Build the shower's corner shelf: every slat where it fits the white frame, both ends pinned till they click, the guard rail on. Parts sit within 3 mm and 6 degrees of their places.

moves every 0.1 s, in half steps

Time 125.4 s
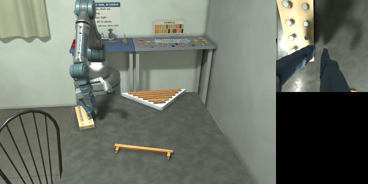C528 R436698555524597501597476506019e423573627

R414504463
R440502474498500501500
R463500485
R484498495
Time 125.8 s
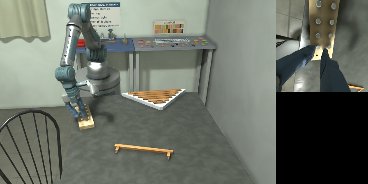C528 R423698549525597501597475506019e416577622

hold
hold
R501498502
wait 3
R502496504
hold
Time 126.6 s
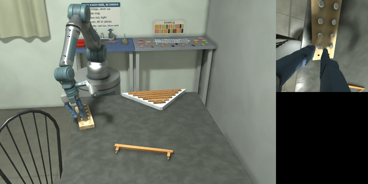C528 R421699549524597500597476506019e416577622

R504498503
R502498504
hold
hold
R503506501
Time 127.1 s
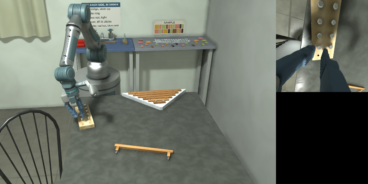C528 R422699549524597500597476506019e416577622

R504516503
R505530502
R504534504
R502530504
